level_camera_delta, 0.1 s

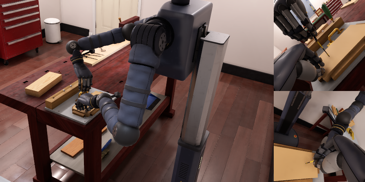R -207 730 1261, 1 100 -10, 63 -8 -77, 2, tips 15 36 124, 21 53 125, 4 52 126, -12 52 122, -28 54 110. L -201 811 1197, -26 92 28, 63 38 -68, 1, tips 15 -39 124, 21 -55 126, 4 -55 125, -12 -56 122, -28 -58 109. Base. Camera 848, 4 50 87, 100 -7 0

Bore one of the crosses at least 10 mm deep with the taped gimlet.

R499503500500502500498t500505500i500498500m500499500r500499500l500499500 L501508498499500499518t500518503i500500500m500500500
